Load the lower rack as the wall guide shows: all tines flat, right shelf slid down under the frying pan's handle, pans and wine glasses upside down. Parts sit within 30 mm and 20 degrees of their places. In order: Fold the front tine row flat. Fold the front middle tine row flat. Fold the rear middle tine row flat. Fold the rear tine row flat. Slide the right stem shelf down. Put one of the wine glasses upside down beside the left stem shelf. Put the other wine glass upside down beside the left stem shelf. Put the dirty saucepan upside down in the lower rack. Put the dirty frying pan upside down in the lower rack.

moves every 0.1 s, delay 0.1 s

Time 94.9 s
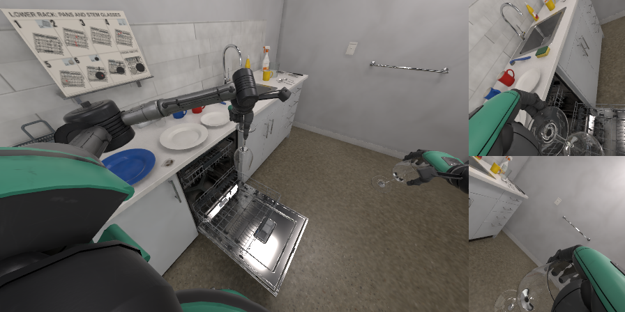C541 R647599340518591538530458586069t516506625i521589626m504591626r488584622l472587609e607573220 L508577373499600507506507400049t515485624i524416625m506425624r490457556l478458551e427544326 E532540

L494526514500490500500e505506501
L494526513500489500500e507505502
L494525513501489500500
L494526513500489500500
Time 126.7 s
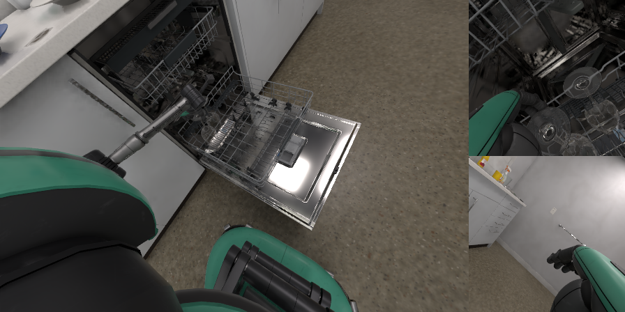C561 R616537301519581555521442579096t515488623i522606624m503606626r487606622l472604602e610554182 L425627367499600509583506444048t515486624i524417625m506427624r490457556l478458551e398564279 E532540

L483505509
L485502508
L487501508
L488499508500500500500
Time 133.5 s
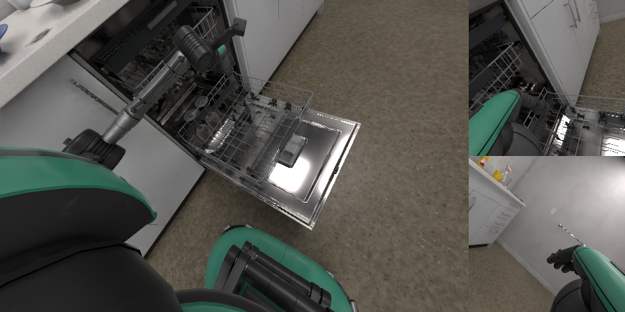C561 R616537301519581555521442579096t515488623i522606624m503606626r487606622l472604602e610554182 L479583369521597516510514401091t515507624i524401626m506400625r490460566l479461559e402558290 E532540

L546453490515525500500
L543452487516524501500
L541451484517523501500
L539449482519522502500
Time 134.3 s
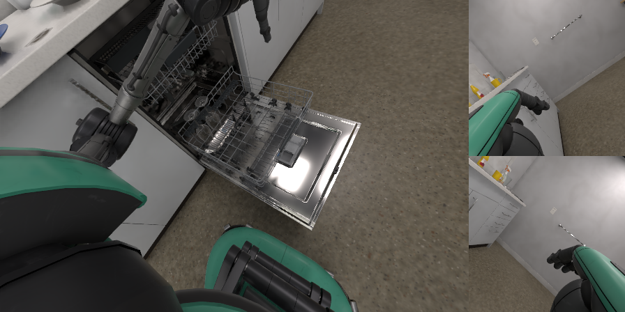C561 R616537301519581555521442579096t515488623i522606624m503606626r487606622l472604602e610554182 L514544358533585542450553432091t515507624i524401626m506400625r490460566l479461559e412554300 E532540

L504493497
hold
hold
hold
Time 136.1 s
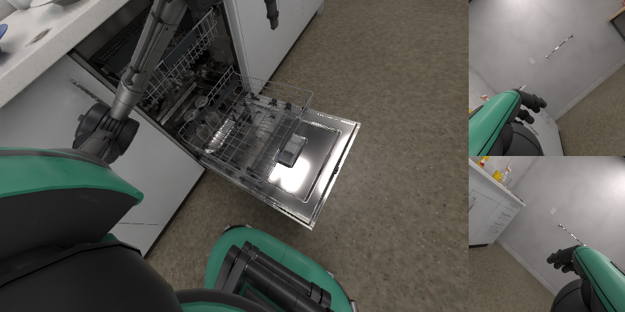C561 R616537301519581555521442579096t515488623i522606624m503606626r487606622l472604602e610554182 L518538356537581545445558441096t515512623i521394624m504394625r487403623l472405607e413554301 E532540

hold
R500496499501500500500 L500496499
R499490499e498493499 L500491499501500500500e500493497
R499484499e496487498 L499485499e501488494
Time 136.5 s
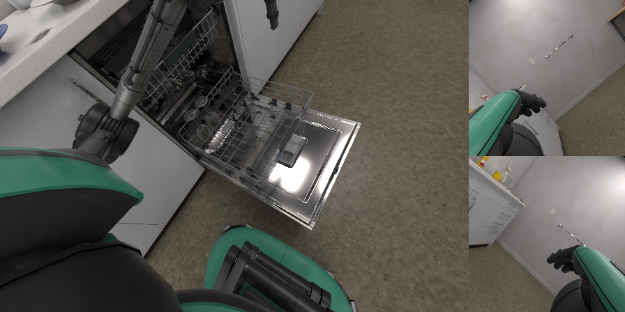C561 R616537301519581555521442578096t515488623i522606624m503606626r487606622l472604602e610554182 L518537356537581545445558440096t515512623i521394624m504394625r487393621l472396602e413554301 E532540

R499479498501500499500e494481498 L499479498501500499500e501483491
R499479498e493479497 L499478498e502481491
R500476499e493476498 L500476500e502477491
R500472500e493473500 L500472500e503475492
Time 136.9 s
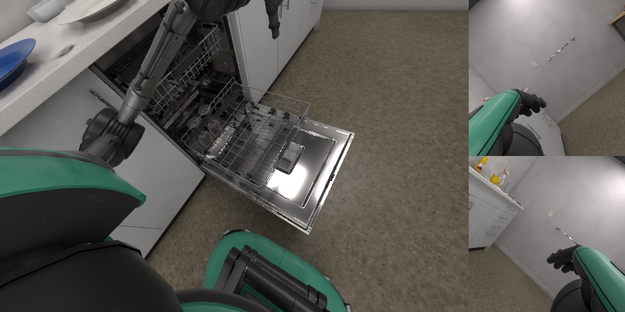C559 R619539303521580556522441577096t515488623i522606624m503606626r487606622l472604602e610557184 L521539359538580546445560442096t515512623i521394624m504394625r487393621l472395602e417557304 E532540

R500471499e494473500 L499471499e503474492
R500472499e494473500 L499472499e502475492
R499476500e493475499 L500477500e501475491
R500478500e493475498 L500478500501500500500e501475491
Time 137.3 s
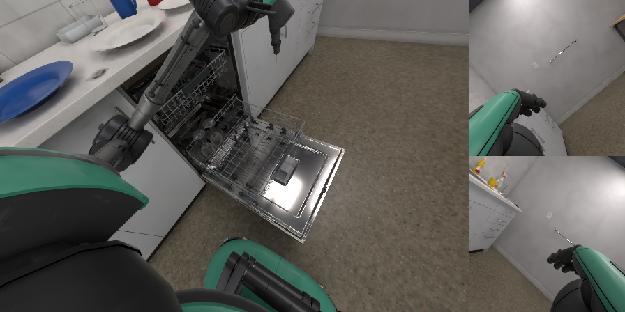C557 R623541307521580556522441577096t515488623i522606624m503606626r487606622l472604602e610560188 L525542365539580545444559443096t515512623i521394624m504394625r487393621l472395602e422561308 E532540

R500478500e493475498 L500478500e500475491
R500478500e494475498 L500477500e501475492
R500478500e494475498 L500479500e501476492
R500480500e493476497 L500480499e501477492
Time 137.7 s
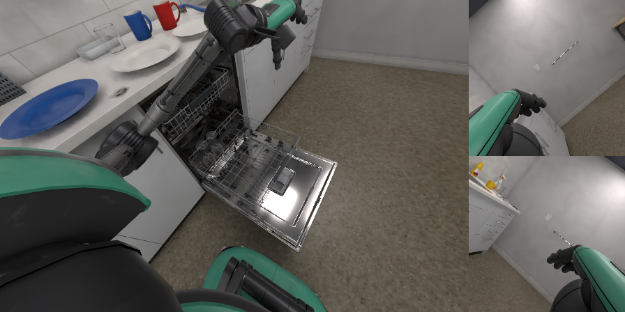C554 R627545312522580555523441577096t515488623i522606624m503606626r487606622l472604602e610563192 L530546370539580546443560444096t515512623i521394624m504394625r487393621l472395602e427564311 E532540

R500479500e493476498 L500479499e501476492
R500476500e494475499 L500476500e502475493
R500477500e494476499 L500478500e501475493
R500480500e494477498 L500480500e501476493
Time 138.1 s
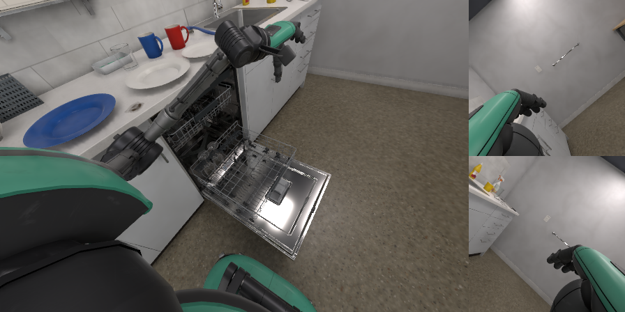C551 R630549316522580555524441577096t515488623i522606624m503606626r487606622l472604602e610565196 L534549374539580545443560444096t515512623i521394624m504394625r487393621l472395602e431566313 E532540

R500479500e494476498 L500479500e501476493
R500477500e494475499 L500477500e502476494
R500478500e494476499 L500478500e502476494
R500480500e495477499 L499479500499500500500e502477494
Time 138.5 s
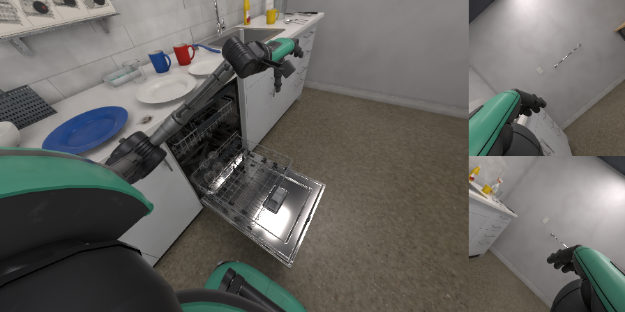C549 R633552320523580555524441577096t515488623i522606624m503606626r487606622l472604602e610567200 L537552379540580545442560444096t515512623i521394624m504394625r487393621l472395602e434568315 E532540

R500481500e495477499 L500480500e502478494
R500480500e495477499 L500480500e502477494
R500478500e495477500 L500479500e502476494
R500478500e495477500 L500478500e502477495
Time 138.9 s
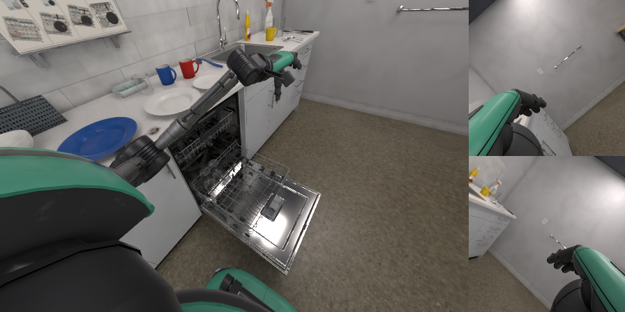C547 R636555323523580555524441577096t515488623i522606624m503606626r487606622l472604602e610568203 L540555383540580544442559444096t515512623i521394624m504394625r487393621l472395602e438570317 E532540

R500479500e495478500 L500480500e502478495
R500479500e496478500 L500480500e502478495
R500480500e496478500 L500480501e502478495
R500481500500500501500e496478500 L500480500e503479495
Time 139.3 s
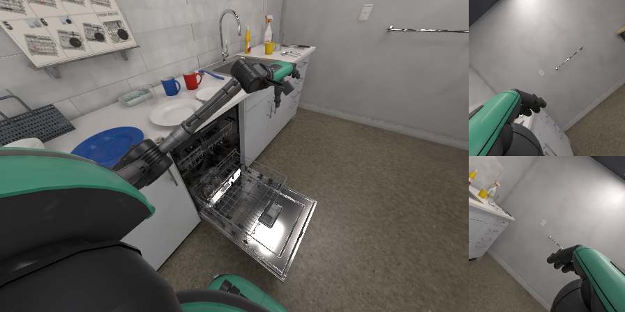C545 R639556327523580555525441577096t515488623i522606624m503606626r487606622l472604602e610569207 L543557386540580544442559444096t515512623i521394624m504394625r487393621l472395602e441571318 E532540

R500481500e496478501 L500480500e503479495
R500480500e495478501 L500481500e503479495
R500484500e495479500 L500484500500500501500e503480494
R500488500e495484500 L500489500e502485495
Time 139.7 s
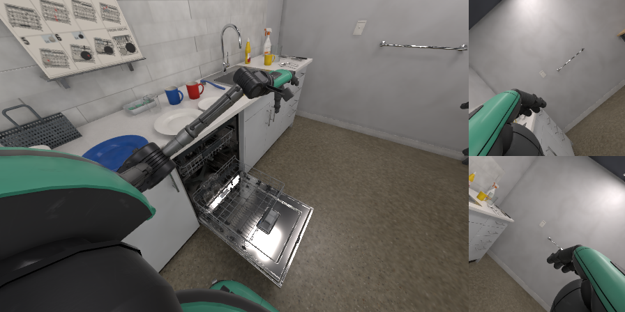C543 R641558330522581555525441577096t515488623i522606624m503606626r487606622l472604602e610570210 L545559389540580544442559444096t515512623i521394624m504394625r487393621l472395602e444572319 E532540

R500493500499500500500e497491501 L500493500499500500500e503492496
R501498500
hold
R500499501
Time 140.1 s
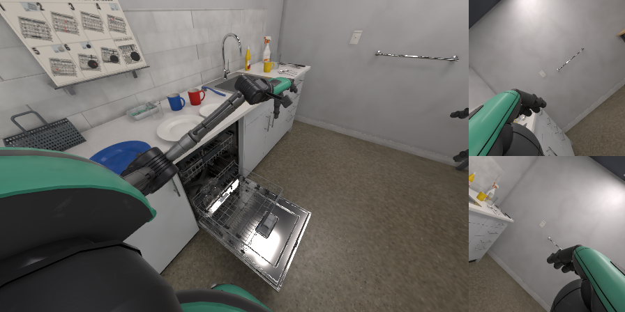C542 R642561331522581554525442577096t515488623i522606624m503606626r487606622l472604602e610572211 L546562391539581543442559444096t515512623i521394624m504394625r487393621l472395602e446574319 E532540

hold
hold
hold
L500499500
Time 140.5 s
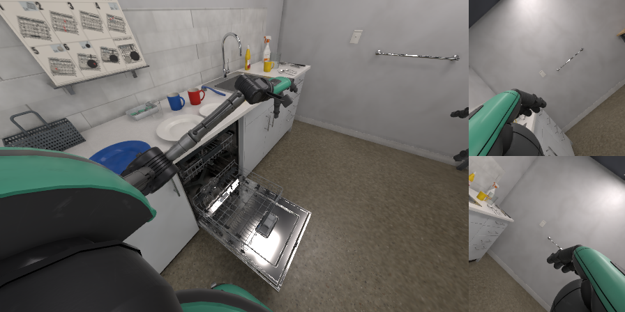C543 R642561331522581554525442577096t515488623i522606624m503606626r487606622l472604602e610572211 L546562391539581543442559444096t515512623i521394624m504394625r487393621l472395602e446574319 E532540

B498502503
B495506508
B491510515
B488514521
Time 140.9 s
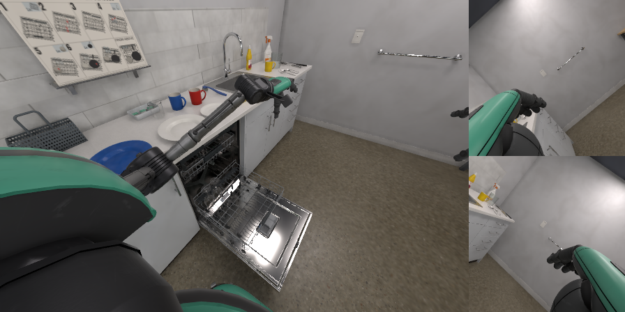C543 R641562331522581554525442577096t515488623i522606624m503606626r487606622l472604602e609572211 L546562391539581543441558444096t515512623i521394624m504394625r487393621l472395602e445574319 E532540

B484517527
B481521532
B478524538
B475528543
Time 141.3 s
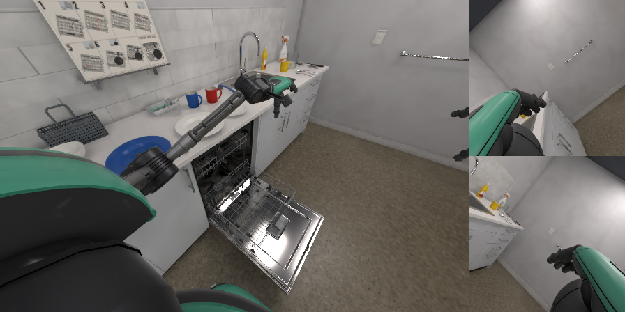C543 R642561331522581554525442577096t515488623i522606624m503606626r487606622l472604602e609571211 L546562391539581543442558444096t515512623i521394624m504394625r487393621l472395602e445574319 E532540

B471530548
B468533552
B466535557
B464538560
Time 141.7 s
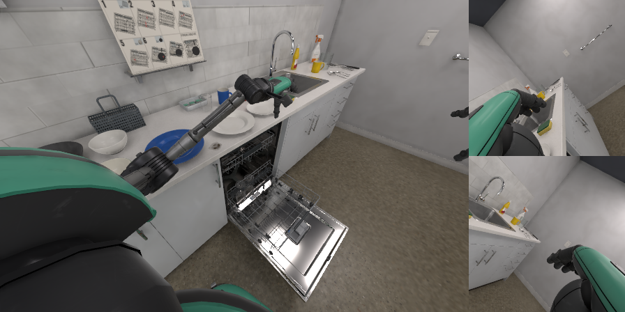C543 R641561331522581554525442577096t515488623i522606624m503606626r487606622l472604602e609571211 L546562391539581543442558444096t515512623i521394624m504394625r487393621l472395602e445574319 E532540

B462540563
B460541565
B459542568
B458543569
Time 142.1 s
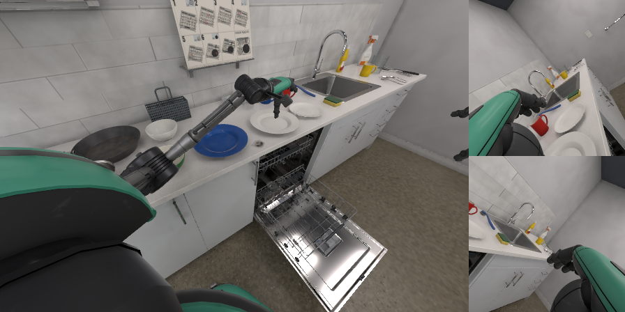C543 R642561331522581554525442577096t515488623i522606624m503606626r487606622l472604602e609571211 L546562391539581543442558444096t515512623i521394624m504394625r487393621l472395602e445574319 E532540

B458544570
B457544570
B457544570
B458543569
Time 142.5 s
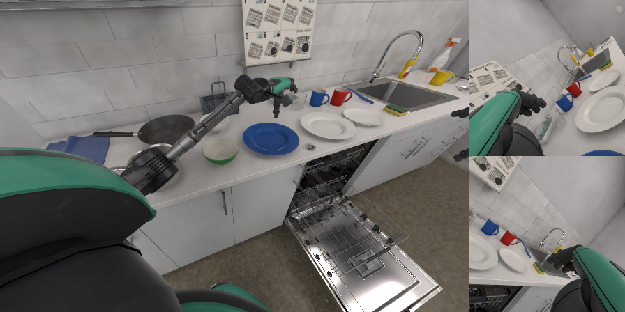C543 R642561331522581554525442577096t515488623i522606624m503606626r487606622l472604602e610571211 L546562391539581543442559444096t515512623i521394624m504394625r487393621l472395602e446574319 E532540

B459542568
B460541567
B461540564
B463539561
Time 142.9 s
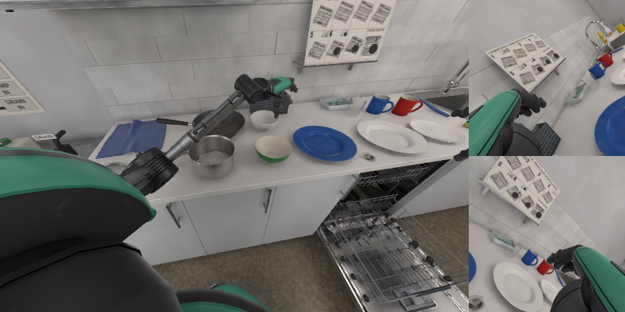C543 R642561331522581554525442577096t515488623i522606624m503606626r487606622l472604602e610571211 L546562391540581543442559444096t515512623i521394624m504394625r487393621l472395602e446574319 E532540

B465537558
B468534554
B470531550
B473529545
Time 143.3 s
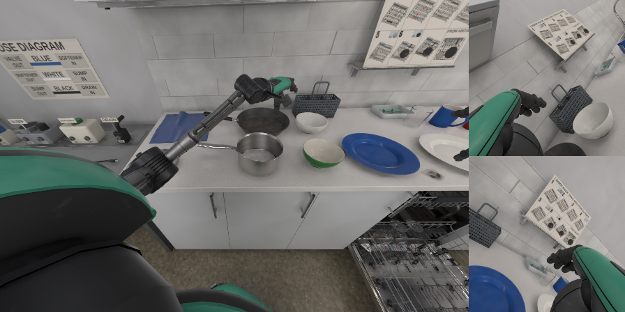C543 R642561331522581554525442577096t515488623i522606624m503606626r487606622l472604602e610571211 L546562391540581543442559444096t515512623i521394624m504394625r487393621l472395602e446574319 E532540

B476526540
B480522535
B483519529
B486515523
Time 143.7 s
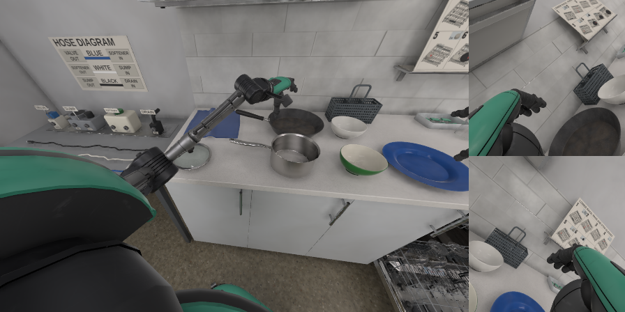C543 R642561331522581554525442577096t515488623i522606624m503606626r487606622l472604602e610571211 L546562391540581543442559444096t515512623i521394624m504394625r487393621l472395602e446574319 E532540

B490511517
B494507512
hold
hold
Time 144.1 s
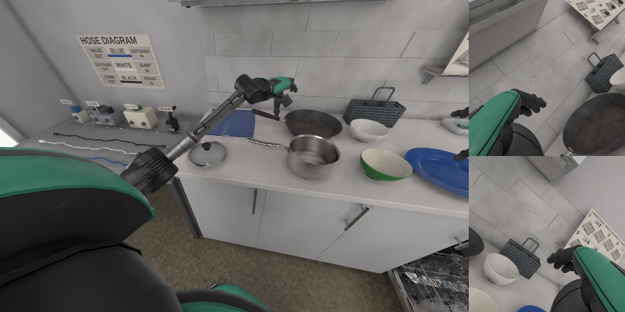C543 R642561331522581554525442577096t515488623i522606624m503606626r487606622l472604602e610572212 L546561391540581543442559444096t515512623i521394624m504394625r487393621l472395602e446574319 E532540

hold
hold
hold
hold
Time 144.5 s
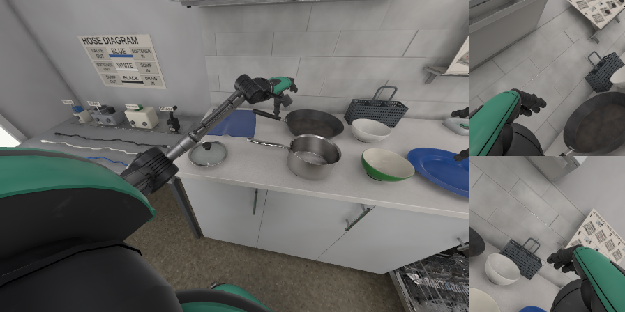C543 R642561331522581554525442577096t515488623i522606624m503606626r487606622l472604602e609571211 L546562391539581543442558444096t515512623i521394624m504394625r487393621l472395602e445574319 E532540

hold
hold
hold
E490499
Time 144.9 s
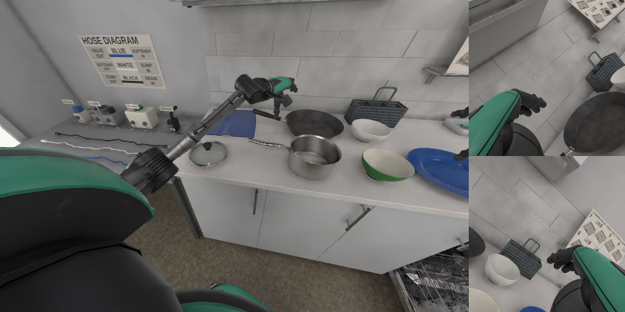C543 R642561331522581554525442577096t515488623i522606624m503606626r487606622l472604602e610571211 L546562391539581543442559444096t515512623i521394624m504394625r487393621l472395602e446574319 E532540

E466496
E435493
E415491
E416491
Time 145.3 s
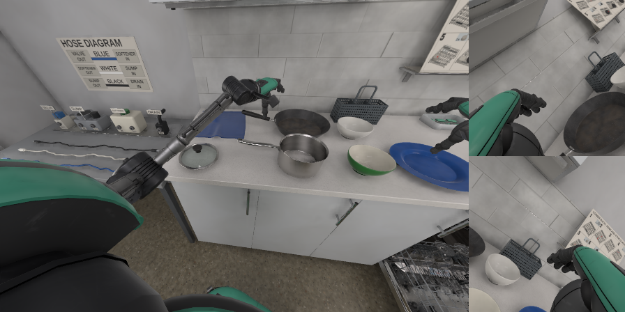C542 R630561345516581556517442579096t515488623i522606624m503606626r487606622l472604602e611572222 L529562395535581547448559438096t515512623i521394624m504394625r487393621l472395602e437574313 E526539

E440494
hold
hold
hold
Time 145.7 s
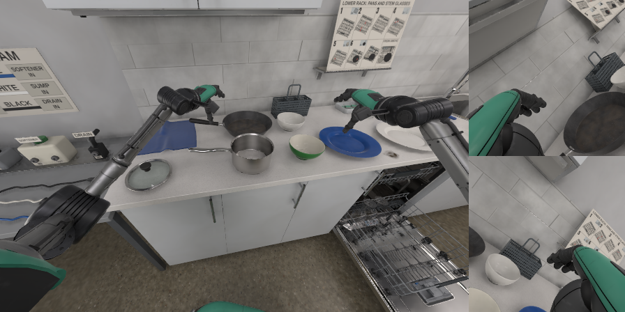C541 R591562377500581558494442581096t515488623i522606624m503606626r487606622l472604602e608572254 L480562396520581555467559426096t515512623i521394624m504394625r487393621l472395602e415575291 E509537

hold
hold
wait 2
L499506494502512509500t500495501i500504501m500501500r500502500l500501501
L498512489504525518500t500489501i500510501m500507500r500508500l500505503
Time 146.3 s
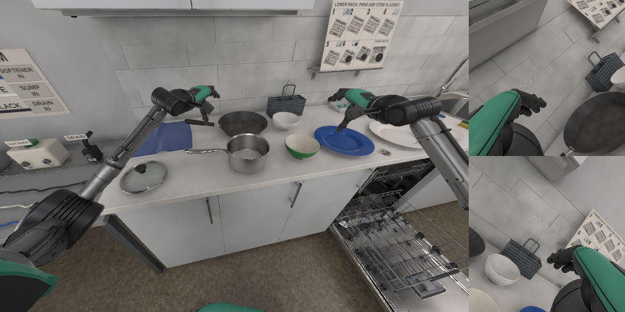C541 R589562378499581558493442581096t515488623i522606624m503606626r487606622l472604602e607572255 L478563395519581555467558426096t515512623i521394624m504394625r487393621l472395602e414575290 E509537

L496514486506531523500t500485501i500514501m500512500r500513500l501509504
L496514486506532523500t500487500i500512500m500512500r500513500l501508504
L497514486506532523500t500488500i500512500m500512500r500513500l500507503
L497514486505532523500t500488500i500512500m500512500r500513500l500508503
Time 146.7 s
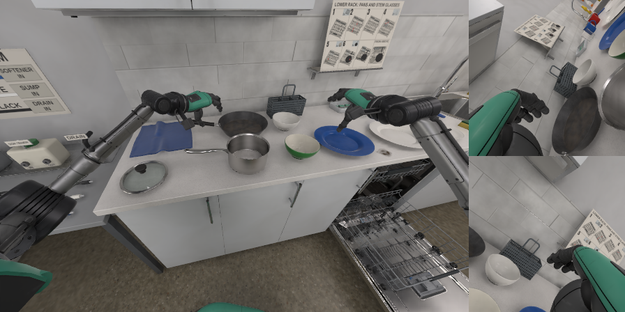C541 R589562378499581558492442581096t515488623i522606624m503606626r487606622l472604602e608572256 L477569390516582555424545453071t515495624i521410625m504407625r487408621l472404607e405567288 E509537

L498515485505532523500t500493500i500506500m500512500r500512500l500508502
L498515485505532523500t500495500i500505500m500505500r500505500l500508501
L498515485506532524500i500503500m500505500r500503500l500506500
L497514486506532524500t500495500i500504500m500501500l500505500
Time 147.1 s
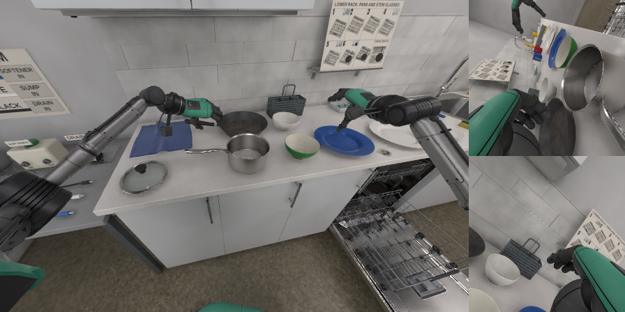C541 R589562378499581558493442581096t515488623i522606624m503606626r487606622l472604602e607572255 L475575384512583555402518495051t515486624i521420625m504419625r487420621l472415609e404562290 E509537

L497514486505532523500t499500500i500501500m500502500l500502500
L498515486505531523500t500496500i500503500m500502500l500502500
L498515485505531524500t500501500i500499500
L497515485505531524500i500499500m500501500
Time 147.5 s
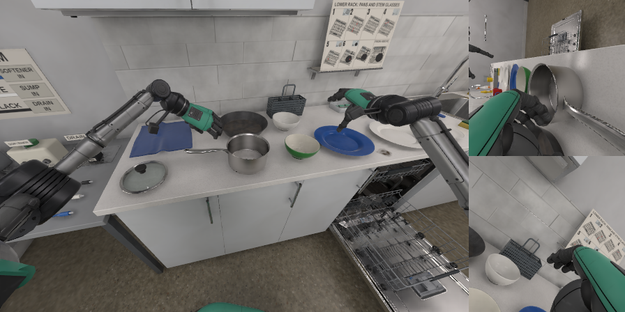C541 R589562378499581558493442581096t515488623i522606624m503606626r487606622l472604602e607572255 L474581378510581557409484538045t515483624i521423625m504421625r487421621l472419609e407559294 E509537

L497514486505531524500
L497515486505531524500
L497514486505531523500
L497514486505529522500
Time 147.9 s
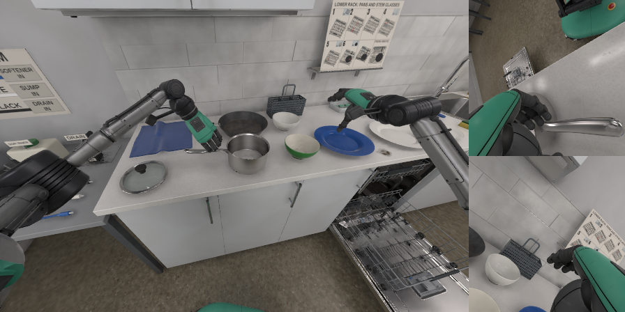C541 R589562378499581558493442581096t515488623i522606624m503606626r487606622l472604602e607572255 L473587373508580559444454569047t515484624i521422625m504422625r487421621l472419609e411556298 E509537

L498509491503519514500
L499503496501507506500
hold
L500500500
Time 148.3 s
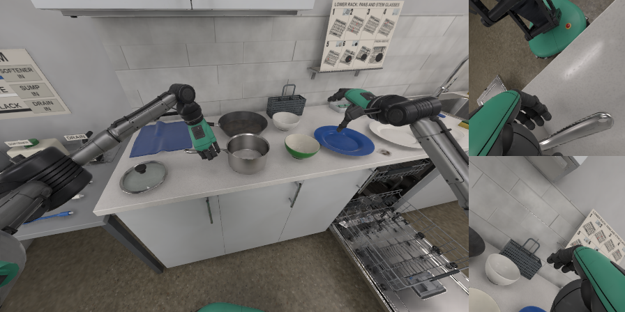C541 R589562378499581558493442581096t515488623i522606624m503606626r487606622l472604602e607572256 L472590370508579561470444577047t515484624i521422625m504422625r487421621l472419609e412555299 E509537

hold
hold
hold
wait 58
L500514511
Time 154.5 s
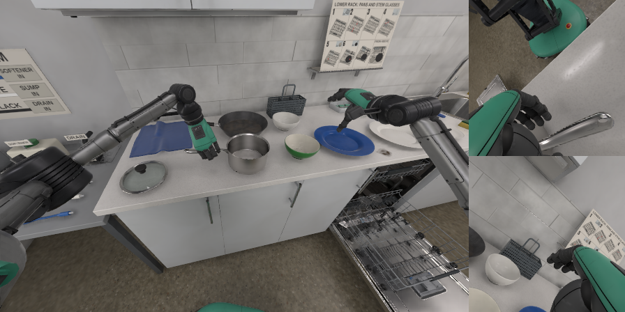C541 R589562378499581558493442581096t515488623i522606624m503606626r487606622l472604602e607572255 L472590370508579561469444577047t515484624i521422625m504422625r487421621l472419609e413555299 E509537

L500528521499500500500
L501534525
L502530524
L502528522
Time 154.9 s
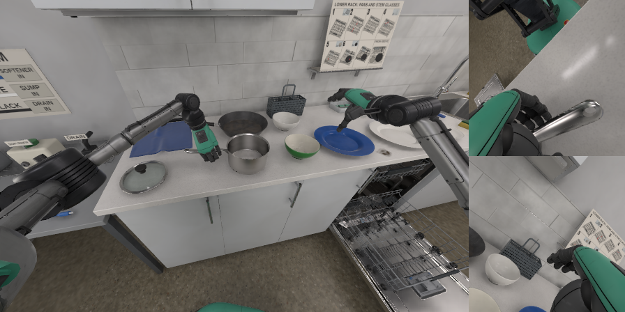C541 R589562378499581558493442581096t515488623i522606624m503606626r487606622l472604602e607572255 L472601378508580560469445578047t515484624i521421625m504422625r487421621l472419609e418557301 E509537

L502526519
L502516512
hold
hold
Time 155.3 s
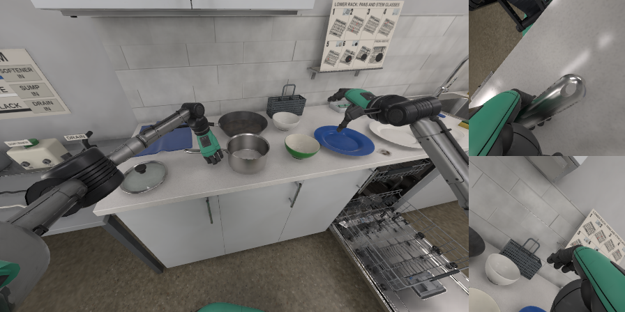C541 R589562378499581558493442581096t515488623i522606624m503606626r487606622l472604602e607572255 L473609384508580560469445578047t515484624i521421625m504422625r487421621l472419609e426558303 E509537

hold
hold
L498487490
L497473481e477494494
